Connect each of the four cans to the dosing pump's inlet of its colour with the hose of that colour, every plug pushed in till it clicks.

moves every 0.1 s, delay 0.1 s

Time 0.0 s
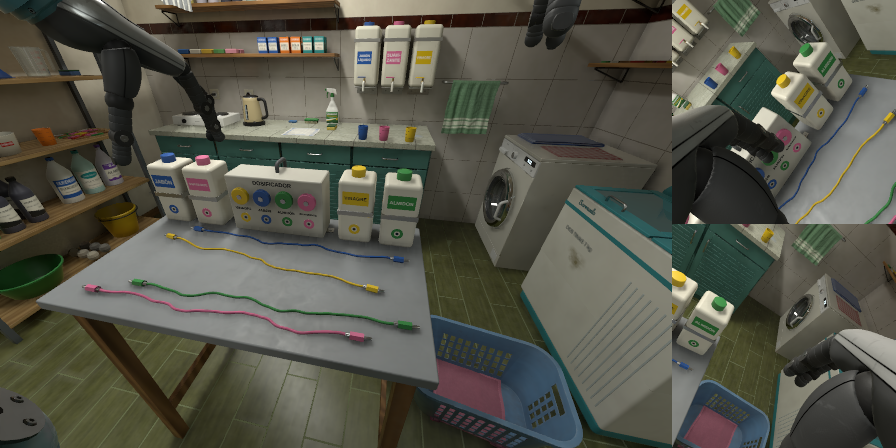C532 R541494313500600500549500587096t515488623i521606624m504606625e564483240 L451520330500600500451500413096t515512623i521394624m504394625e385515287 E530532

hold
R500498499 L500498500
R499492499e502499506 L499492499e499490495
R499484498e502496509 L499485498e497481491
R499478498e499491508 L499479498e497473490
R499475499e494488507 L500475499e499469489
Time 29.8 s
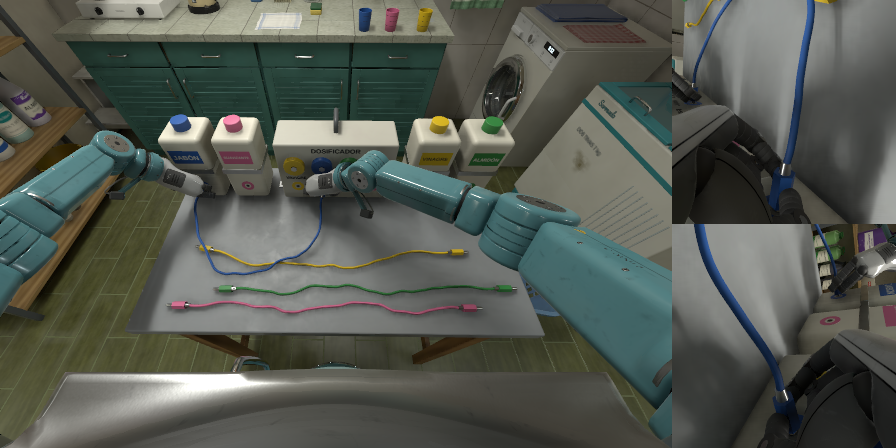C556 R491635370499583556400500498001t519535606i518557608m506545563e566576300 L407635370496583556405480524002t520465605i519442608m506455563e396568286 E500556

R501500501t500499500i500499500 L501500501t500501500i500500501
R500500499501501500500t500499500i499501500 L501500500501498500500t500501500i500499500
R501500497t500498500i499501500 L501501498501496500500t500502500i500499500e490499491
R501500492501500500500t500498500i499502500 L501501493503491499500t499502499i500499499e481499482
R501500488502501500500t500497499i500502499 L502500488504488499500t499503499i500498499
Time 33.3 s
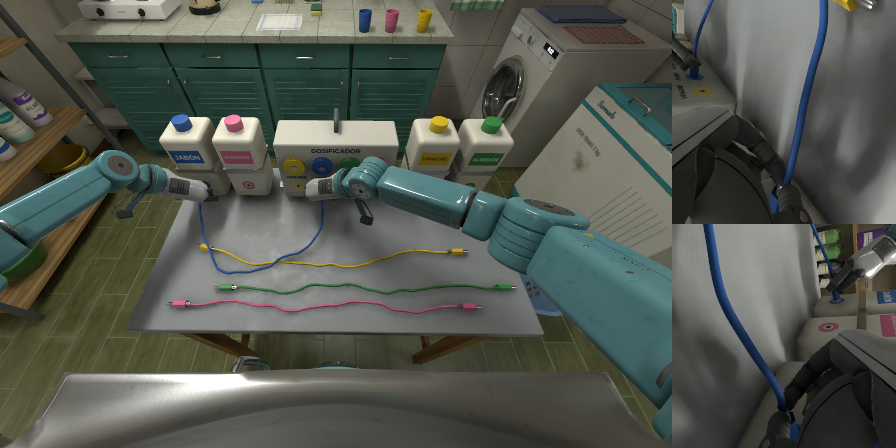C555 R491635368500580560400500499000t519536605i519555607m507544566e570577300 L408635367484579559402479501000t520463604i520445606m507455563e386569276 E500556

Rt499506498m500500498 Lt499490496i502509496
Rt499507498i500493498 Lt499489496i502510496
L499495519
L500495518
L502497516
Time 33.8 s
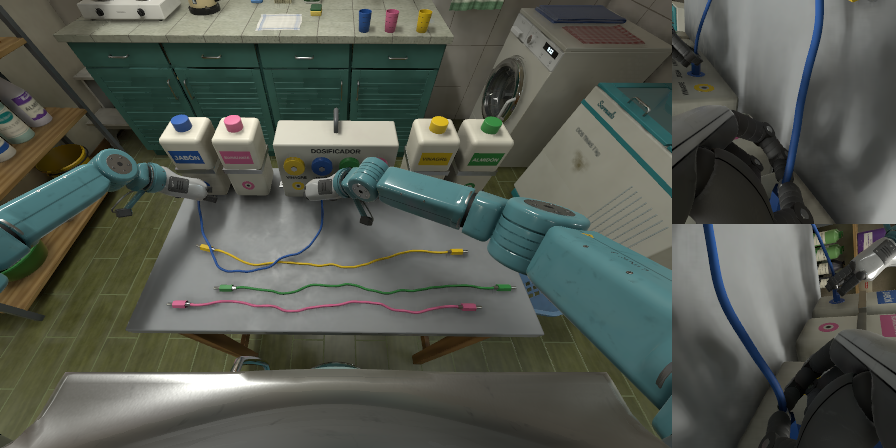C555 R491635367499580560400500499000t519536605i519555607m507545563e570577300 L407635368484578560402479501000t522462604i523445606m507455563e387569277 E500556

L502497517i497509497
L502497518t497491497
L502496519
hold
hold
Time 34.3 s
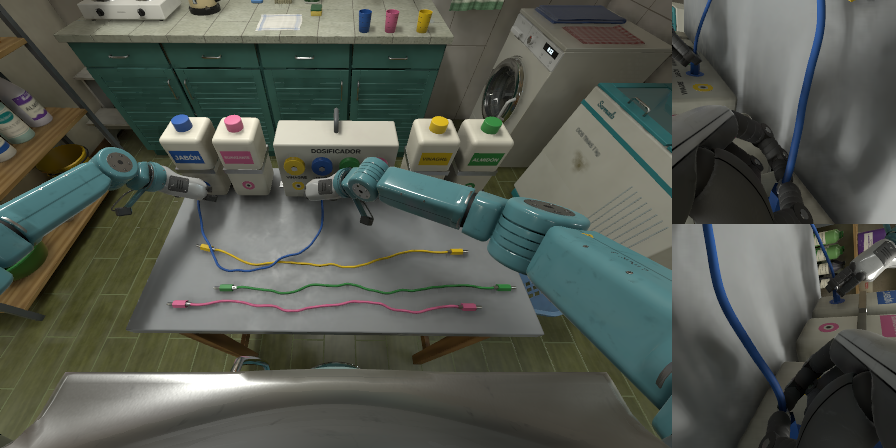C555 R491635368499580560400500499000t519536605i519555607m507545563e570577300 L407635369484579559402479501000t522462604i522445606m507455563e387569278 E500556

R503499508t499504498i501496498m500500501 L501497510t497493498i498508497m500500501
R501498501t499497501i500504500m500499505 L501498501t496502501i497500500m500501505
R500496499t498489501i498513500m500499509 L501497499t496512502i496487501m500501509
R502493496t498487501i498516500m500501508 L502492500501498499500t497514502i497483501m500499508
R512487487500505500500t498486501i498515500m500500506 L503488493501493499500t497514502i497482501m500500506
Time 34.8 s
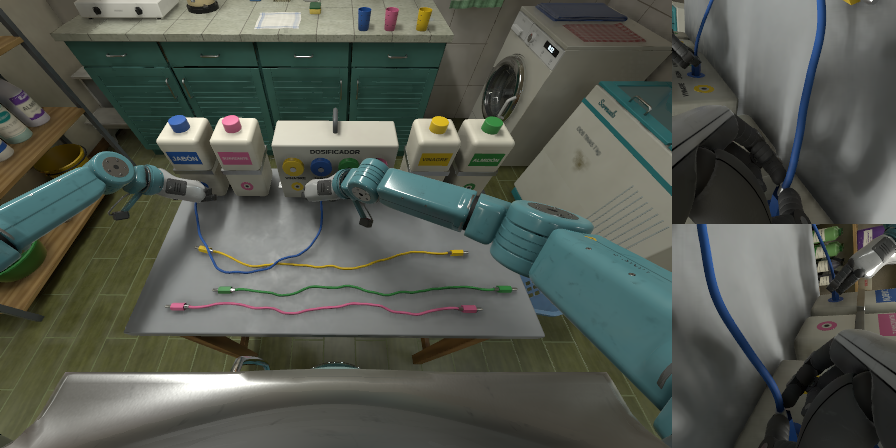C556 R490634365500580560400500500003t518534606i519559607m507544567e571578298 L407635366484578560402479500001t519465605i519443606m507456567e384568273 E500556

R525484477500512500500t499493500i499507500m500500504 L505486484500488499500t497511501i498492500m500500504
R536485474501518500500t500497500i500502500 L510488478501483498500t499504500i500498500
R543488476502523500500i500499500 L513490477502480497500t500500499
R547493479503525499500 L517493477503479496500t500498500e490500479
R549497481503526499500 L519496477503478496500t500499500i500501500e496513479
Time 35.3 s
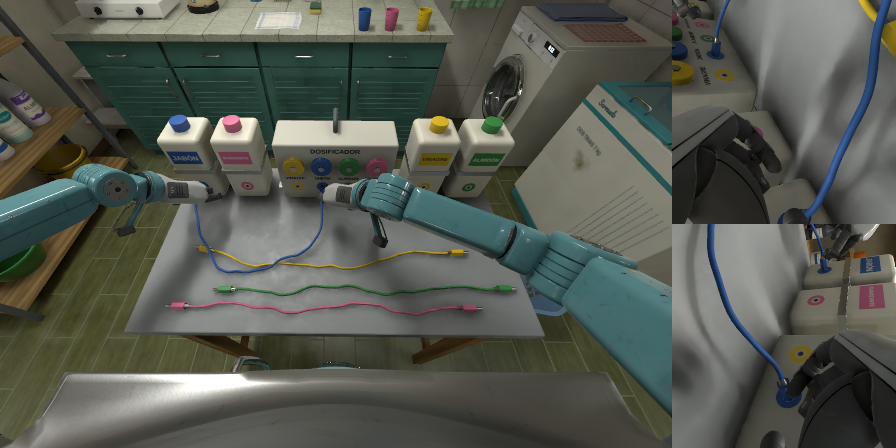C556 R508626354517579559404500528022t517521606i517572607m507544574e585584289 L411628357470577556405483473022t516479606i517427607m507456574e377562264 E500556

R551500481502527498500 L519498478503477497500e501521481
R556501480502529498500 L520500478504475498500
R559502479502530498500 L522502478505473498500
R561503479502531497500e517506475 L523503477506472499500
R561504479501532497500e514504478 L523505477506472499500
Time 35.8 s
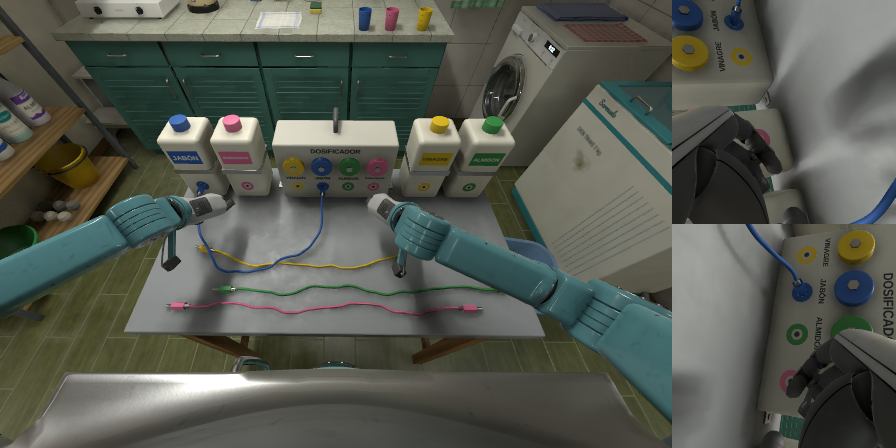C556 R535626344544576548426499568022t517521606i517572607m507544574e597592273 L421628345453576546422489438021t516478606i517428607m507456574e379574255 E500556

R561507478501532497500e512504479 L523509477506472500500
R560513477501532496500e510504479 L522512477505473501500
R556519478500531496500e507505481 L520514478505474501500
R549522480500528497500e503505484 L517515481505476502500
R536520484500521497500 L513513486503482502500
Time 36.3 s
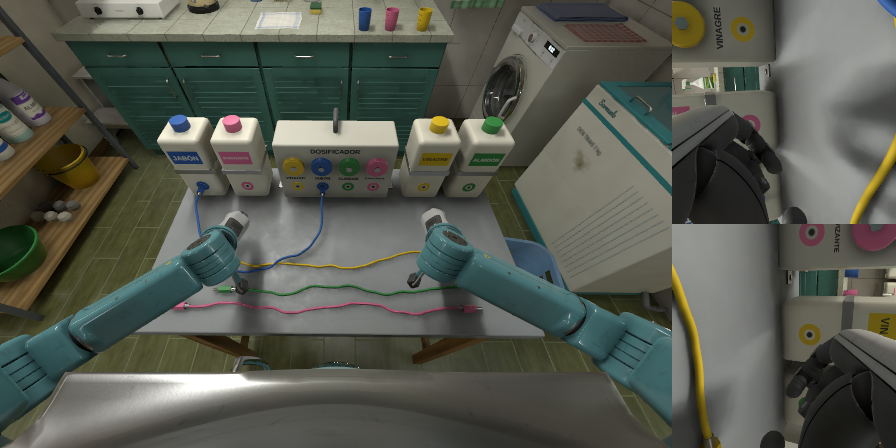C556 R567630332566573518475499597022t517521606i517572607m507544574e603594262 L432633332436573525461498408021t516478606i517428607m507456574e396595253 E500556

R523513490500513498500 L508508492502489501500
R510507496499506499500 L503504496501495501500
R503502499
hold
R499500500500500500500
hold
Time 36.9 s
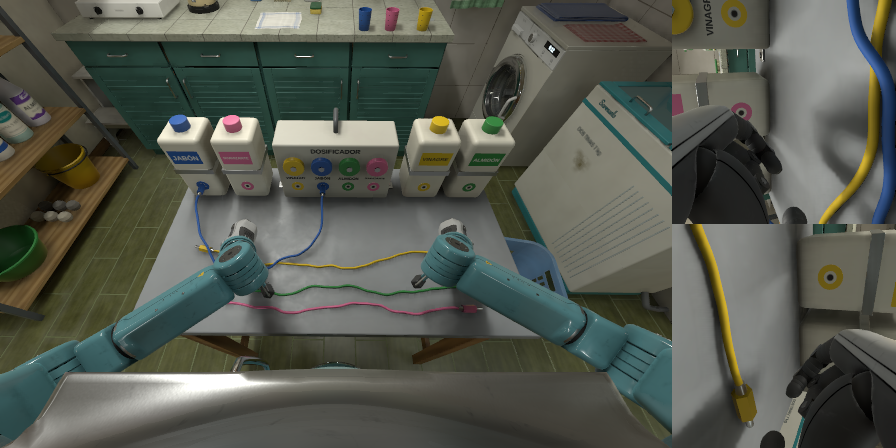C556 R578636327571571502497500600022t517521606i517572607m507544574e604595258 L435636328431571515479501402021t516478606i517428607m507456574e406601252 E500556

hold
R500500500
L499500500
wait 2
R500501500
R500507500t500505500i500495500
R500513501
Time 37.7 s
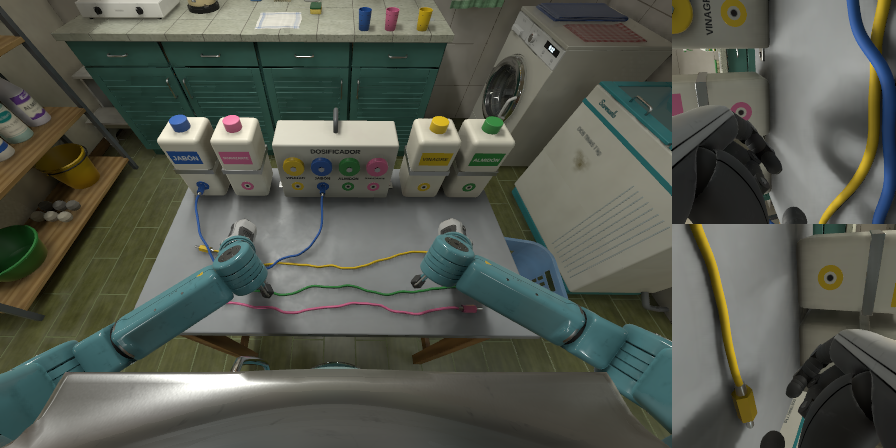C556 R578636327571571502497500600022t517521606i517572607m507544574e604595258 L435636328431570515479501402021t516478606i517428607m507456574e406601252 E500556

R500517501
R500517500i500495500
R500514500500499500500t500502500
R500509500i501495500
Rt501503500i501495500
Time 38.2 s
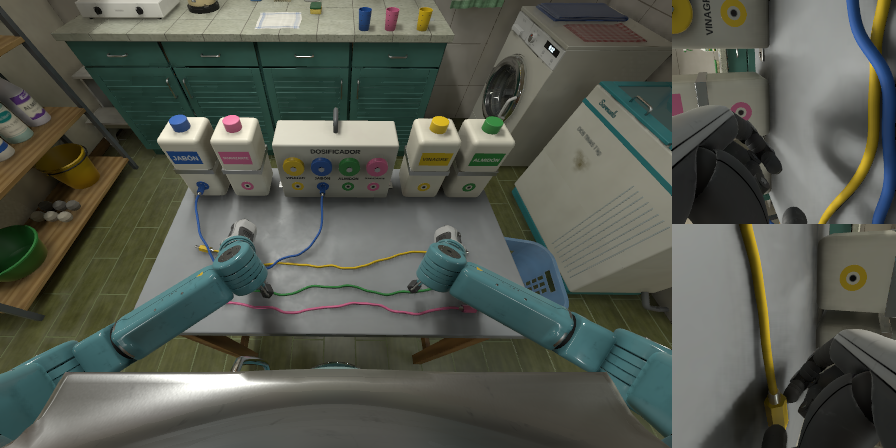C556 R578644327571571503496500600013t517527606i517565608m507544574e602597257 L435636328431570515479501402021t516478606i517428607m507456574e406601252 E500556

Rt501503500i501495500
Rt501504500i501495500
Rt500504500i500495500
Rt500501500i499500500
Rt501505497i501495497m500500498
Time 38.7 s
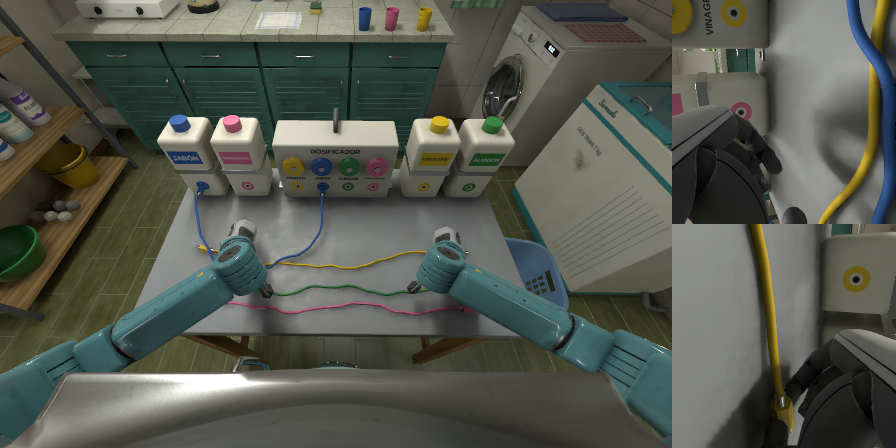C556 R578645327571571503496500600006t517531607i518559608m507544574e602597257 L435636328431570515479501402021t516478606i517428607m507456574e406601252 E500556

Rt502511494i503489493m500500497
Rt502516491i503484490
R500501500t501513493i502486492m500500497
Rt501514493i501486492m500500497
R501501500t502516491i502484490m500500497
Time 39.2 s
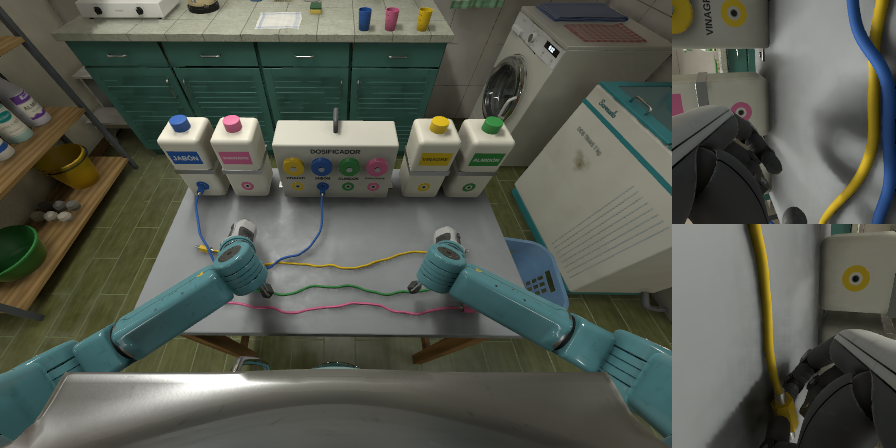C556 R578645327571571503496499600003t518533605i520558606m507544571e602597257 L435636328431570515479501402021t516478606i517428607m507456574e406601252 E500556

R507498503t502520488i503480486m500500497
R515495507t503521487i505479485m500500497
R526493512t502522487i505478485m500500497
R534493515t501518490i504481489m500500497
R538494517t499514492i503484491m500500497e520482502
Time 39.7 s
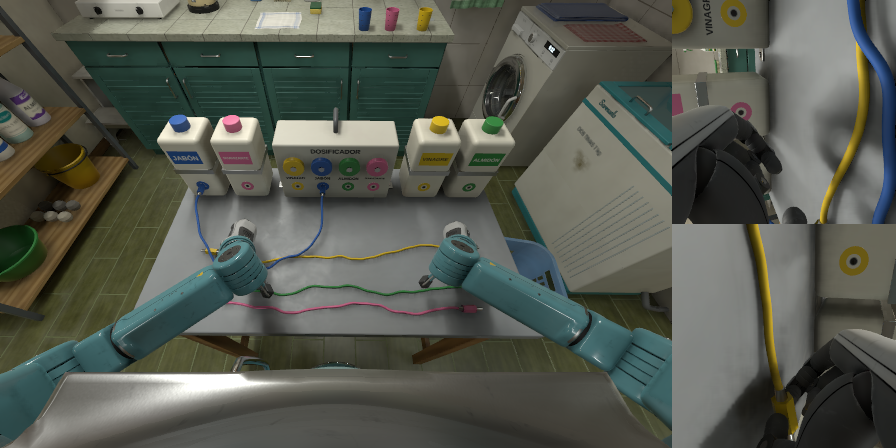C556 R586643331571571503496500600002t520534606i518558607m507544566e605594257 L435636328431570515479501402021t516478606i517428607m507456574e406601252 E500556

R537496516t499510495i502488494m500500497
R528498512
R517499507m500501498
R508499503
hold
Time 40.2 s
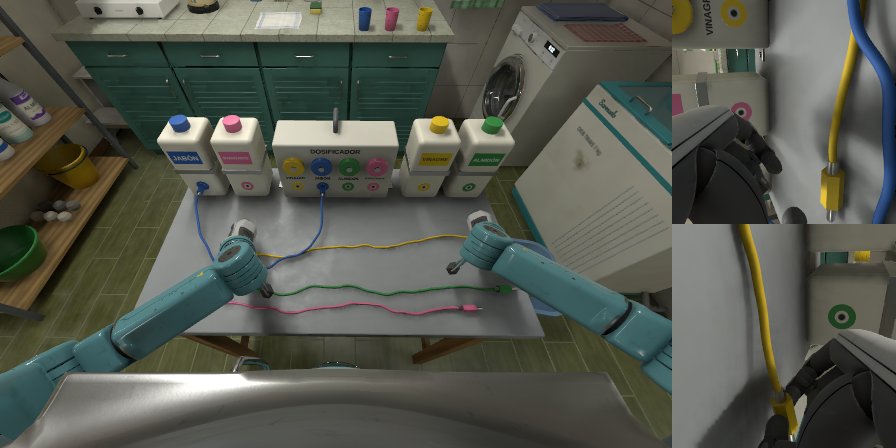C556 R601641337571571503496500600003t519534606i518558608m507545562e613587257 L435636328431570515479501402021t516478606i517428607m507456574e406601252 E500556

hold
hold
L502502497500495500500t500498500i500501500
L504503495500491500500t501494499i501506499m500500499
L505506493500486500500t500498500i500502500m499500500
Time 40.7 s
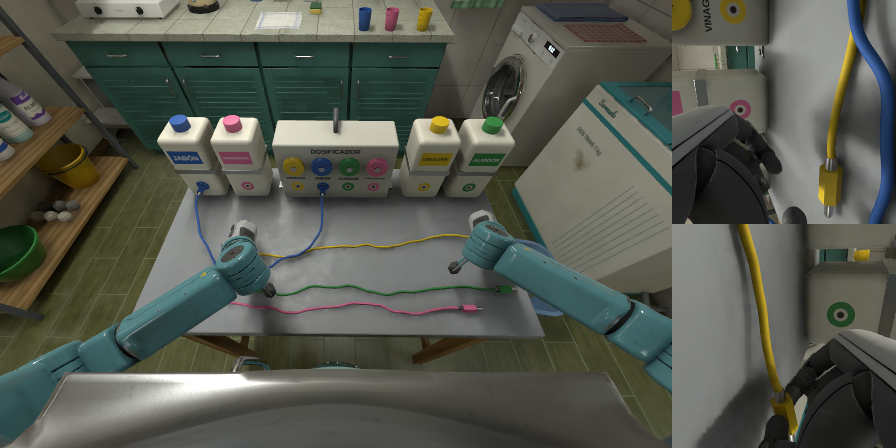C556 R601641337571571503496500600003t519534606i518558608m507545562e613587257 L435637327430570514482501402021t516478606i517428607m507456574e407602252 E500556

L504509493500484500500t501497499i501504499
L504512494500485500500t501489497i502510496m500500497
L503513497500488500500t500501500i500501500m500501500
L501513499t500495499i500505499m500500499
L500512500500498500500t500506502i499494503m500500502
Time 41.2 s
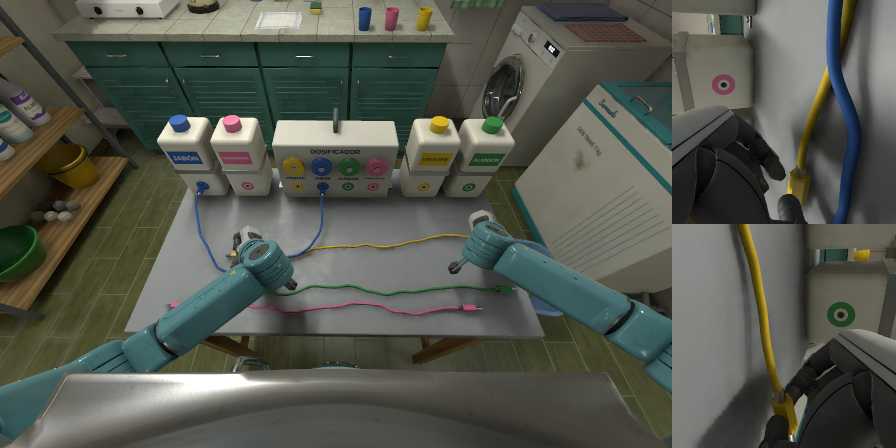C556 R601641337571571503496500600003t519534606i518558608m507545562e613587257 L437642323429571495508501400009t517471605i518436605m506457573e418606253 E500556

L500508499
L500503500
Rt499510494i502487492m500500501
hold
Lt501502500
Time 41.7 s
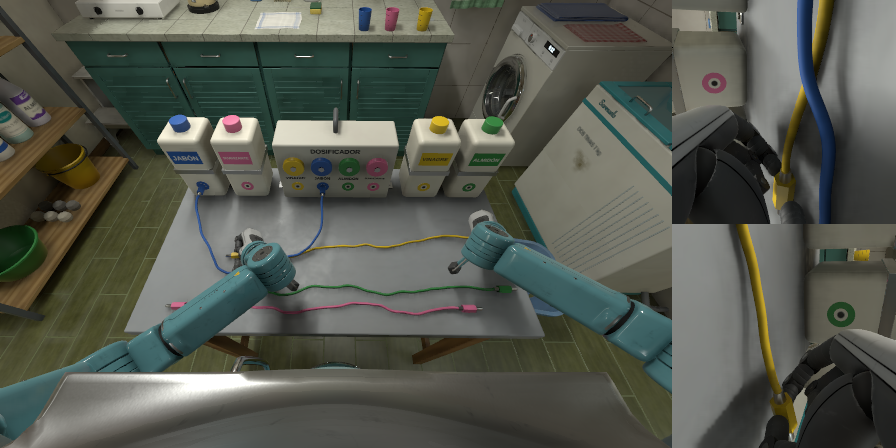C556 R601641337571571503496500600002t517534606i523557608m507545562e613587257 L437645324429571494508500400015t516474606i517432608m506456574e419607253 E500556

Ri495490494 Lt501496500i500505500
hold
Rt504510496i495490494
R500500501t504509495i499487492 Lt501497500i501505500
Lt501497500i501505500
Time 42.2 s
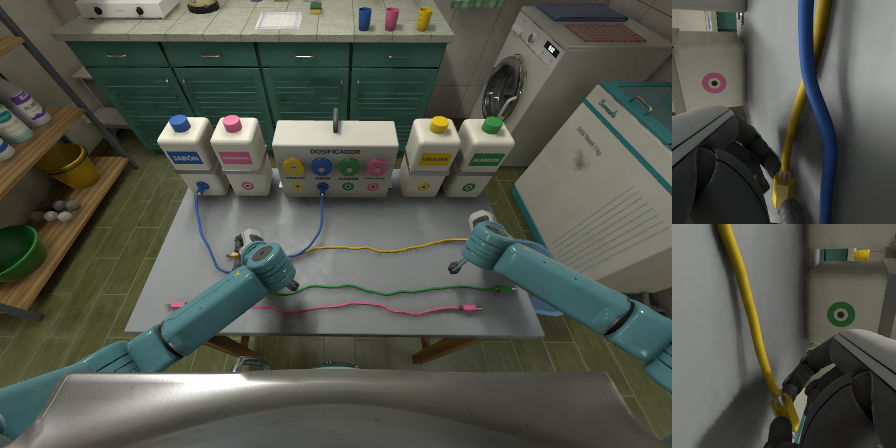C556 R601641337571571503496500600002t516534606i521558608m507545563e613587257 L437645323429571494508500400010t517472607i518436608m506456574e419607253 E500556

hold
Lt501497500i500505500
Rt504510495 Lt501496500i500505500
Lt501497498i500504498
Lt502490495i502510495m500500497
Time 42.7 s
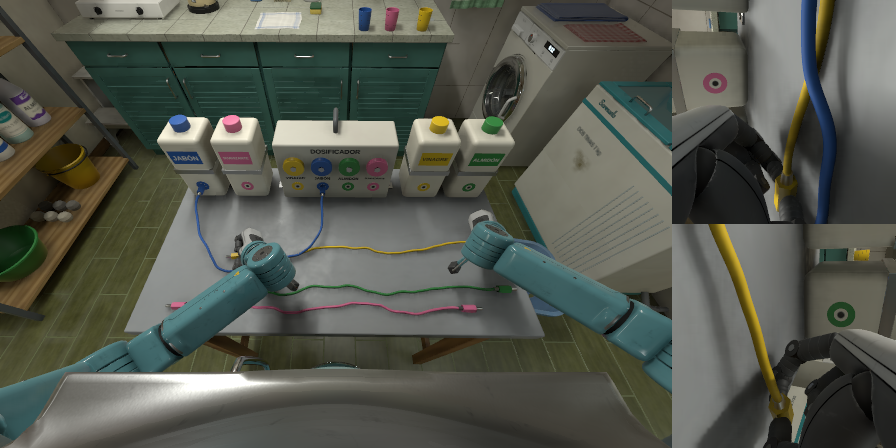C556 R601641337571571503496500600001t516534606i527556608m507545563e613587257 L437645324429571495508501400005t517469607i518441608m506456574e419607253 E500556

Lt503483491i504516490
Rt505510494i494488491 Lt503482491i504517490m500500497
Lm500500497
Lm500500497
Ri500488492 Lt502482490m500500497
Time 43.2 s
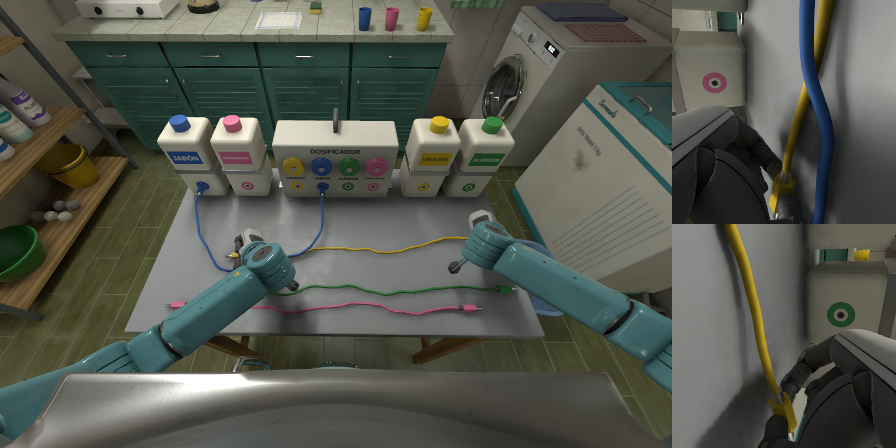C556 R601641337571571503496500600003t520534607i520557608m507545563e613587257 L437645323429571494508501400003t517467606i518442607m506456570e419607253 E500556

Li504517490m500500497
Ri502489494
Lm500500497
hold
Lt503482490i504518489m500500497
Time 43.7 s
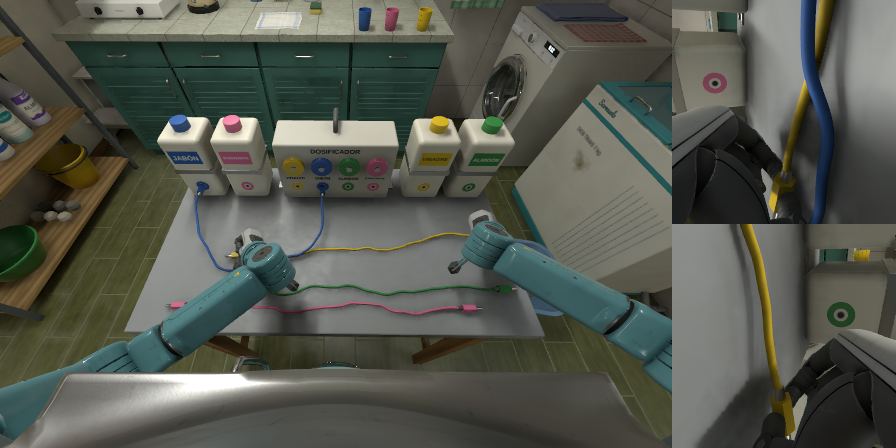C556 R601641337571571503496500600003t522533606i519557607m507545563e613587257 L437645323429571495508501400002t517467606i518442608m506456566e419607253 E500556

R497495501500499500500 L500494503499501500500t504476484i506523483m500499498
R493489503499496501500 L501484506499502499500t504475483i506524482
R488485505497489503500t498511495 L502477510498510497500t503477485i505522484m500499499
R485484505496481506500 L504476510496520494500t501481489i504519488m500499498e474489505
R483486506494477507500 L508479512494525493500t500485492i503515491e471486506
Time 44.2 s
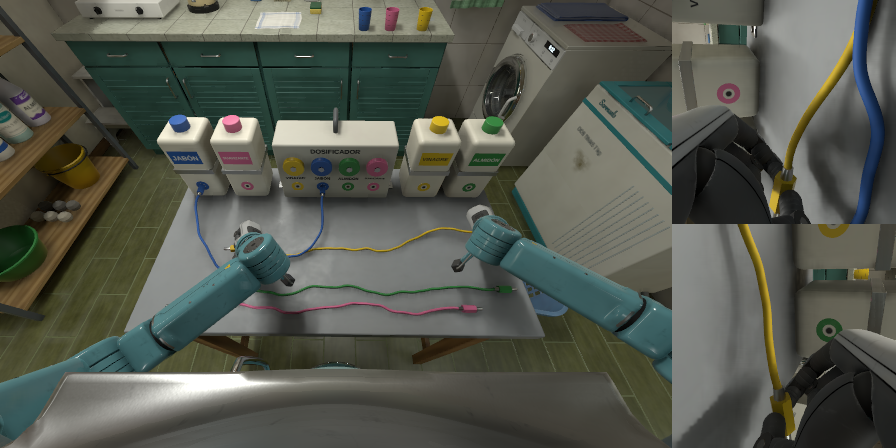C556 R598638339569572507488502599003t521533606i518557607m507545563e615585257 L438639326431572498502499400002t519466606i518443608m506455563e417606254 E500556

R481489507492476507500t500512494i503488493 L513484515493526492500t500484491i503516490e477486509
R480492508490476506500t500511494 L518490516491526492500t501481489i504519488
R480494508489476506500 L521494515490526493500t502478486i504521485m500500501
R480495508489476505500t500514492i503486491 L522496514490526495500t503476484i505523483
R479497508490475504500t500517490i504484489 L523498514491527496500t503475483i506524481
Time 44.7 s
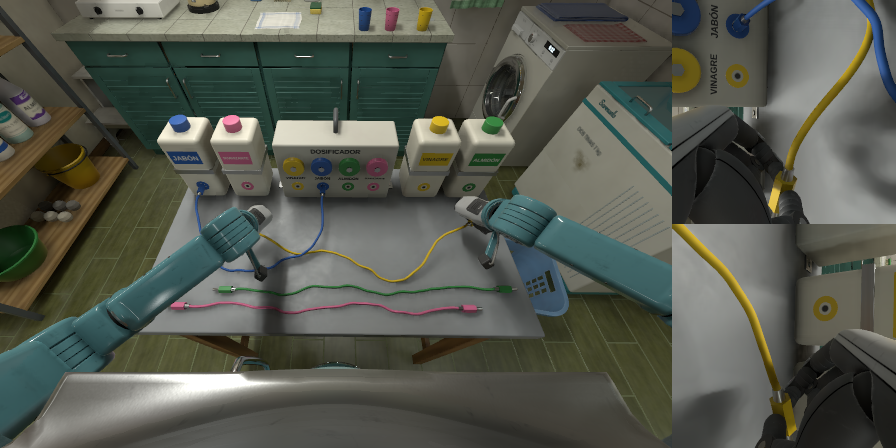C556 R586632343552582523443514581003t520533607i518557608m507545563e622575259 L447632335446582518451487414002t519466606i519442608m506454562e406599260 E500556

R479497509492475503500t500519488i504482487 L524498514493528497500
R478498509495474503500t501522486i505480485 L524498514495528497500i506524482
R478499509498474503500t501524484i505478483 L524499515498528497500
R478500510501474503500 L524500516501528496500
R479501512504474504500 L522500518504528495500
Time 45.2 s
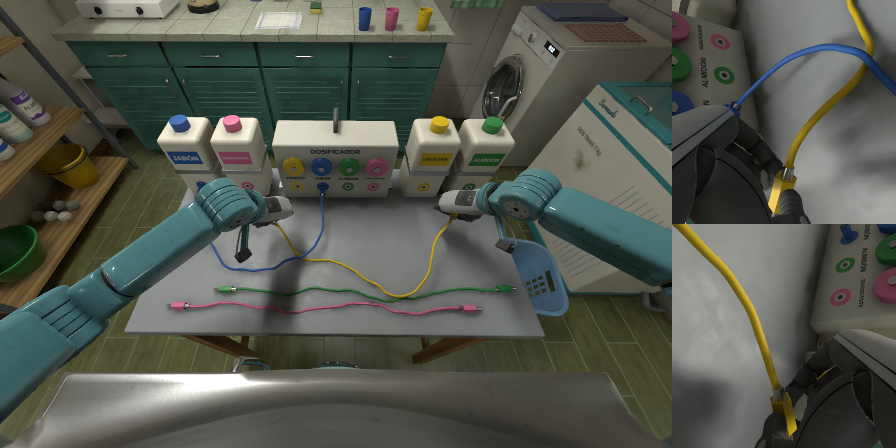C556 R574631348535587535412517545002t521534606i519557607m507545563e621570266 L460631343463587534415483450002t519465606i518442608m506454562e404593269 E500556

R481502513505474505500 L519501519506528495500
R484503515506475506500 L516503520506528494500
R486504517506475507500 L514505522505528493500
R488505518505477506500 L510506523504525493500
R490505517503479505500 L508505522503522494500
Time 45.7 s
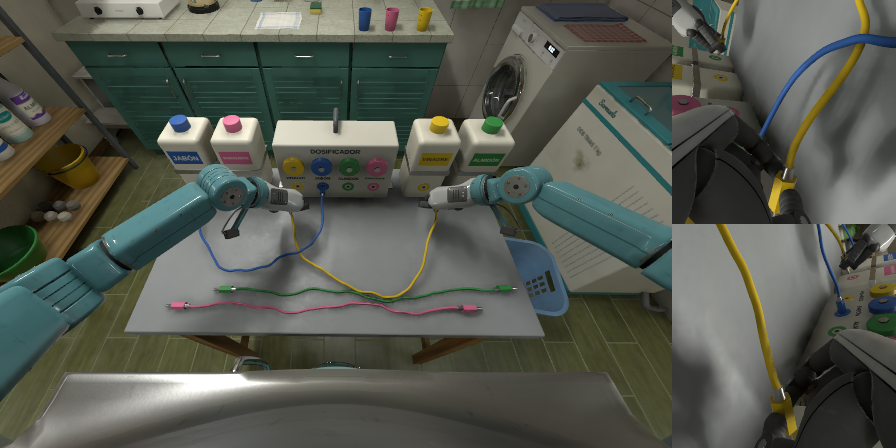C556 R564633357505585552400505503002t521534606i519557607m507545563e618571272 L471633355494585553400495497002t519465606i518442608m506454562e403586276 E500556

R493505515502485504500t500523485 L506504519502515496500t502476484
R496504513t499519488i504480486m500500499 L505503515t501480487i505521485m500500499
R498503508501499501500t498515491i503483489m500501498 L502503509500501499500t500483490i504518488m500500498
R499501503t498511494i503487492 L501501503t500487493i503514491
Rt497510495i502488493 Lt500489494i503513492
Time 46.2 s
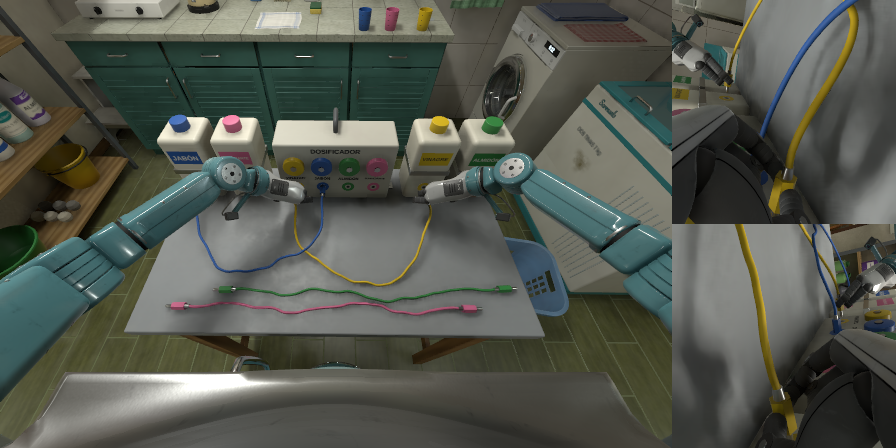C556 R561635364492583555401500486003t520534606i519557608m507546562e609575278 L473635363508583554401500514002t519466606i518442608m506454561e409584283 E500556

Rm500500501 Lm500500501
R500500500
hold
hold
L500500500500501500500
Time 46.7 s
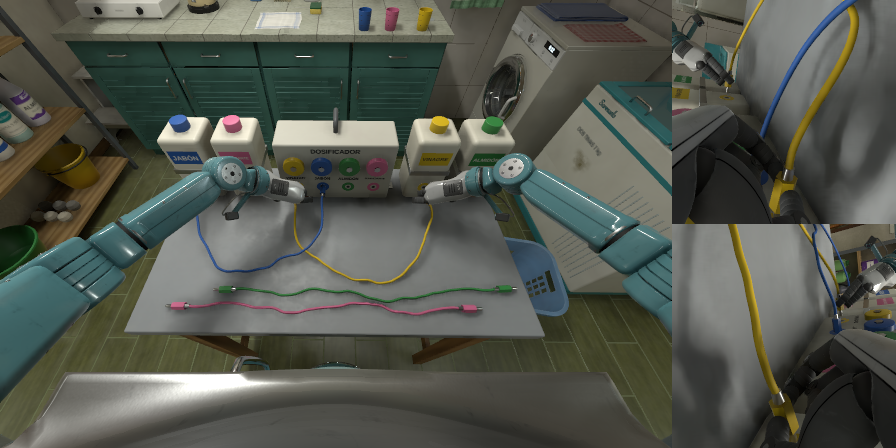C556 R561635364492583555401500486003t518533607i519557608m507546562e609575279 L473635363508583555401500514003t519466606i518442608m506454562e409584283 E500556

R499501502 L500501503500503500500
R499501505499500500500 L501501505500504500500
R499501505 L501500505
R500500505 L500499505
R500500504 L500500504
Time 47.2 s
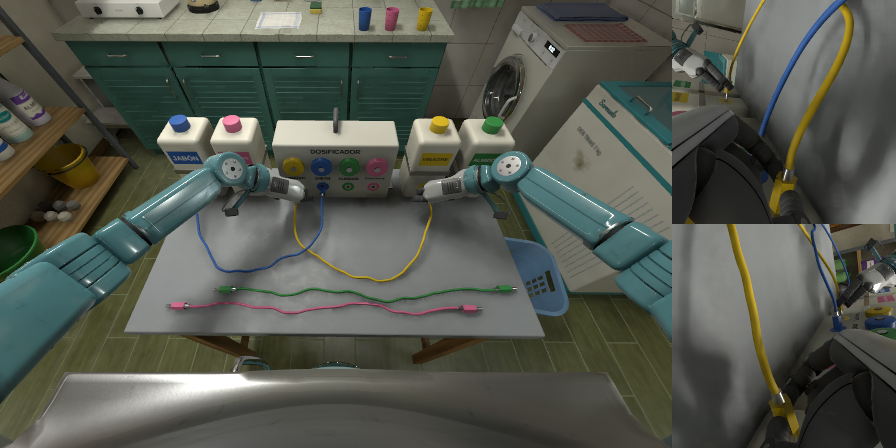C556 R561635365492584554401500486003t518533607i519557608m507546562e608576280 L474635365510583554402500518003t519466606i518443608m506454562e411584285 E500556

R500500504 L500500504
R500500504 L500500504500501500500
R501499505 L500500504
R500499505500499500500 L499500505
R500500505 L499500506500501500500
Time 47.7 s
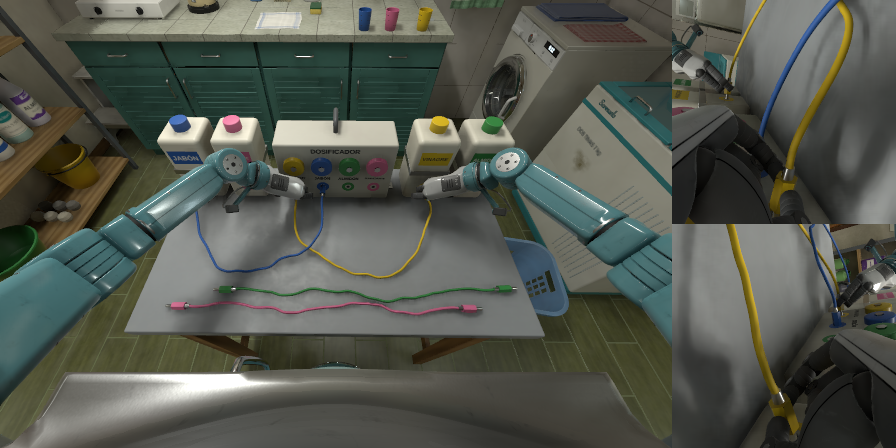C556 R561635367492584554401500486003t518533607i519557608m507546562e606576282 L474635367511583554402501518003t519466606i518443608m506454562e412583286 E500556

R500500507t501513493i503485490m500499500 L499499507t500487494i503514492m500500501
R500499508t501516491i503483488 L499499508t500484492i503516490
R500499509t501518489i504481486 L499500508t500482490i504518488
R501499510t501520488i505479484 L499500508500500500500t501479488i505520486
R501500507500499500500t501522486i505477482 Lt501477486i505522484
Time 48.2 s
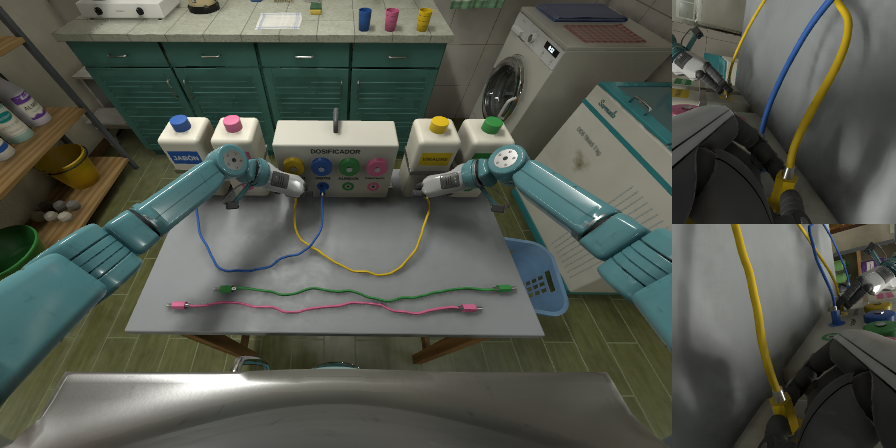C556 R560635370492584554401500485002t519534606i519557608m507545562e604576284 L474635369511584554402501520003t520466606i519443608m506454563e414582288 E500556

Rt501523485i506477481 Lt501475484i505524482
Rt501523486 L499500506i506524482
hold
Rt500518490i504481487 L499500505t500481489i504519487
R501499503t500506497i502493496 L499500503t500493497i501508497
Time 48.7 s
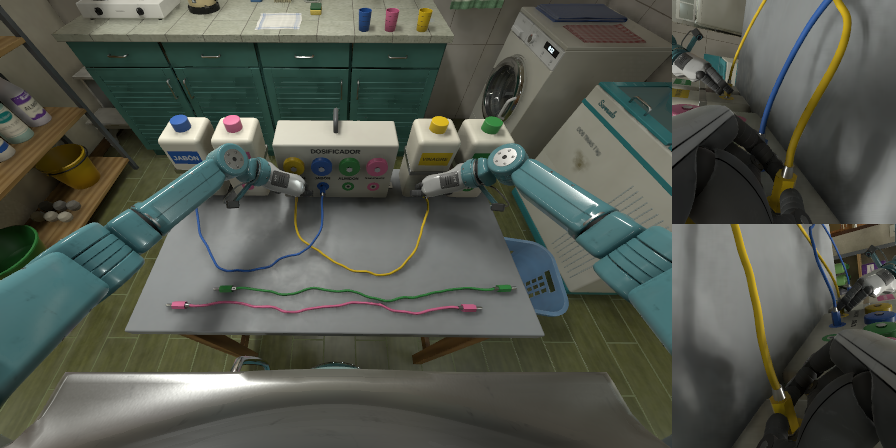C556 R560635370491584554401500484002t519534606i518557608m507545562e603576285 L474635370512584554402501520002t520465606i518442608m506454563e415582289 E500556

R501499501t500499500i501500500 L500500501t500501500i501500500
R500500499501502500500t500498500i500501500 L500500499501498500500t500502500i500499500
R500501497501504500500t499497500i499501500 L500500497501496500500t500502500i500498499
R500501492502506500500i499502500 L500501493502492500500t500503500i500498499
R500500488503508500500t500497500i499502499e518498483 L500501488503489500500t500503500
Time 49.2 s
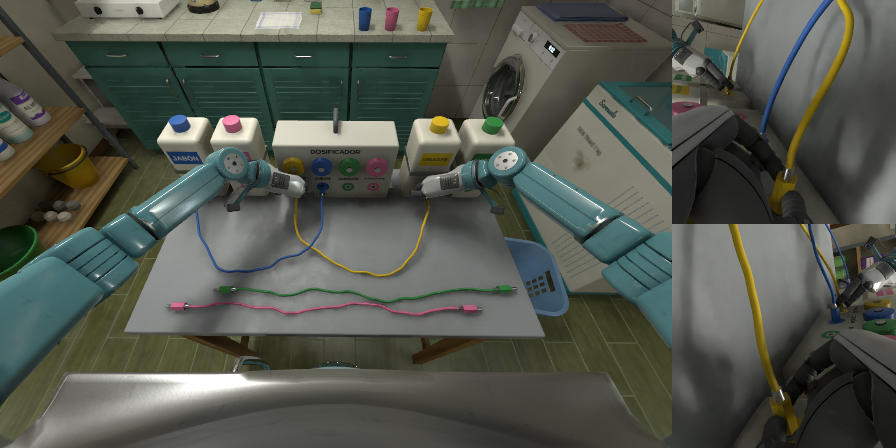C556 R560635369493583555401500488006t519531606i519560608m507545562e605576282 L474635368509583556401500516006t520468606i518440608m506454563e413583287 E500556

R500500486504509500500e519496483 L501500486503489500500i500499500
R500499488504508500500t500500499i500502500m500499502 L501499489503490499500t499500499i499498500m500501502
R500500493t499501500i500502500m500499506 L501500494502494499500t498499500m500502506
R500500497501501501500m500499508 Lm500502507
Rm500499508 Lm500501507
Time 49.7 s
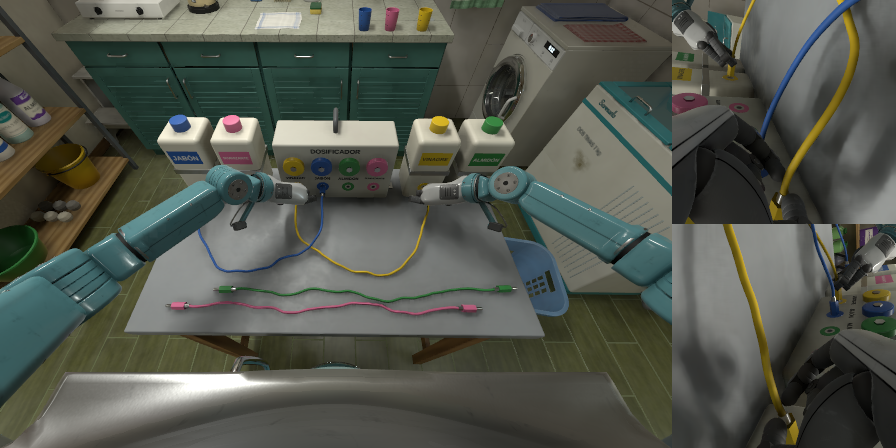C556 R561635363500580560400500500008t519530606i518563608m507544566e613575275 L474635363500580560400500500008t519470606i518437608m506456566e407586280 E500556

R500500500t499501500m500500506 L500500500500500500500t499499500m500500506
hold
Rm500500502
Rt500502500i500497500m499500502 Lt499497500i500503500m500500502
R500500501t500505500i500495500 Lt500495500i501505500m500500501
L500500501
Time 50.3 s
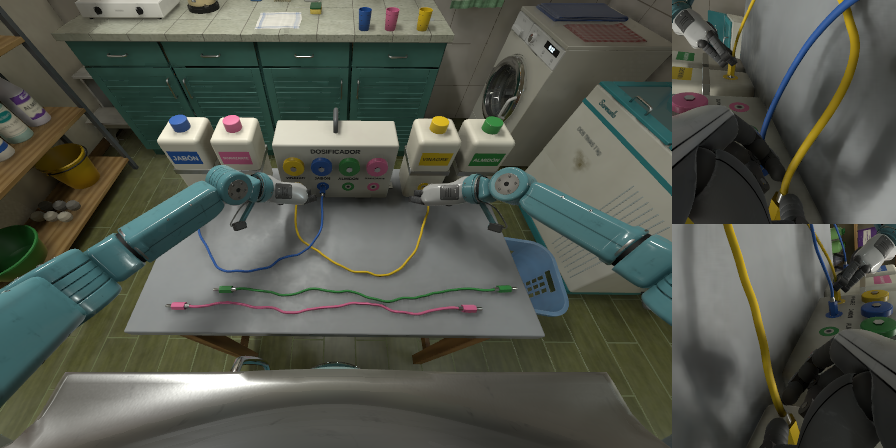C556 R561635363500580560400500500007t518531606i518563608m507543574e613575275 L474635363500580560400501500007t518469606i518437608m506457574e407586280 E500556

Ri501496500 Lt500497500i500504500
Lt499500500
Rt500501500i500498500 Lt500498497i501505497m500500499
Rt500501500 Lt501490494i502511493m500500497
Rt500504498i501494497m500500499 Lt503482489i504517488
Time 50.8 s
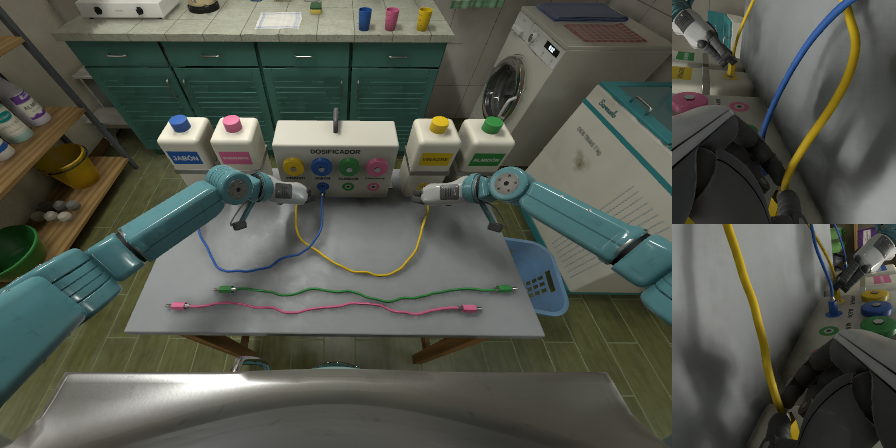C556 R561635364500580560400500500000t518536606i519558608m506543574e613575275 L474635364500580560400501500000t517465606i519443608m506457574e408586280 E500556

Rt501511493i502487492m501500497 Lt502486493i503513493m500500497
Rt502514491i504484490 Lt501489495i502511495m500500497
Rt501512493i501487492m500500497 Lt501490495i502510495m500500497
R499500501t501508496i498492496m500500497 L500500501t501491495i502509495m500500497
R499499504t501504499i500495498m500500497 L500501503t500493497i500507497m500500497
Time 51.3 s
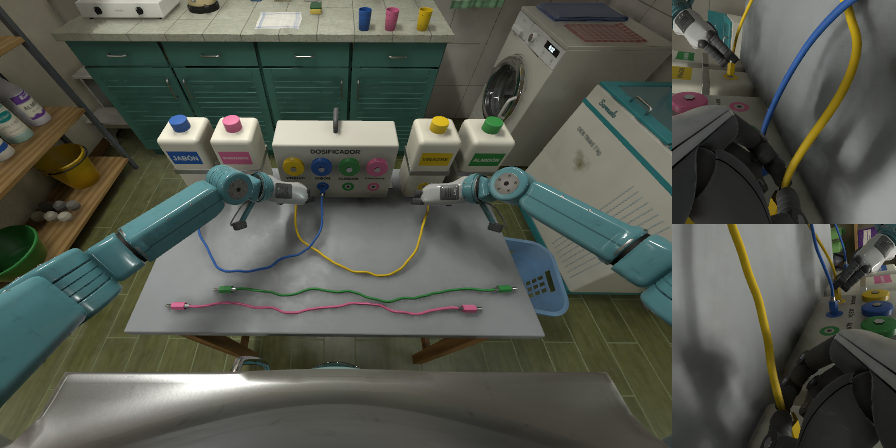C556 R561635363500580560400500500000t518538605i520554607m507543571e613575275 L474635364500580560400501500000t518463606i520446607m507457569e408586280 E500556

R500499508t501502499i500496499m500500497 L500500506t500495498i499504498m500500497
R500498512m500500497 L500500510t500496499m500500497
R501498515t501503499m500500497 L499499514t499497499i499503499m500500497
R502498517i501497499m500500497 L497498516m500499498
R503497519t499503500 L497498517m500499500
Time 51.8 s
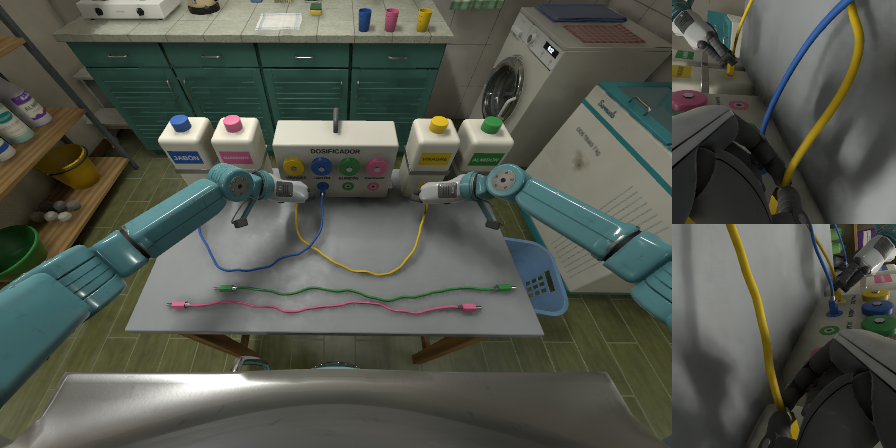C556 R560635365499580560400500499000t519536605i519555607m506543567e611576278 L474635366500580560400500500000t519463605i520445607m507457565e409586283 E500556

R503496520i501496499m500501498 L496498519t499496499m500499500
R503496520t498505499i500495498 Li501504499
Rt498507499i500493498m500501498 Lt499494498i501506498m500499499
Rt499507498
Rt499508498i501492498 Lt499493498i501507498
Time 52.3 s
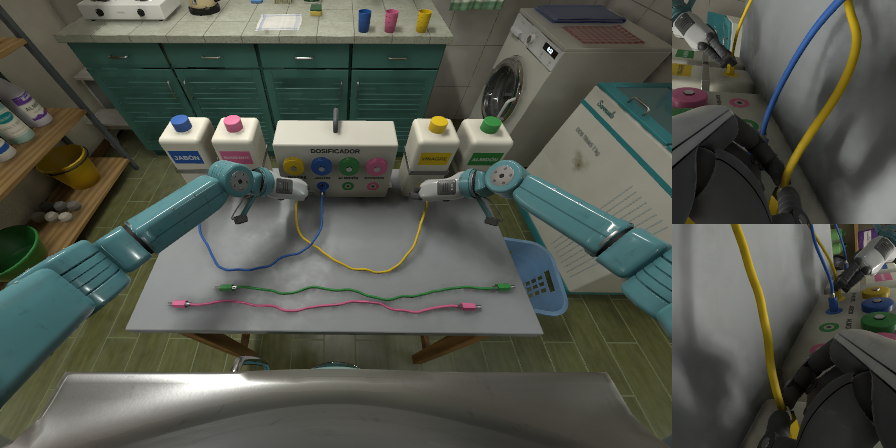C555 R560635368499581559400500499000t519536604i519555606m506544564e609576280 L474635368501580559400500501000t519464605i519445607m507455564e410585284 E500556

R502497515i501492497 L497498514
R501498508t499503499i501498499m500500502 L498499507t499498499i500501499m500501502
R501498501501502500500t498494502i499509501m500499504 L500499500t498507503i498491501m500500506
R500496499t498488502i498516501m500499509 L500497498t497512502i497484501m500503509
R501493496500502500500t497486502i497517501m500500506 L500493496500499500500t497514502i497483501m500501508
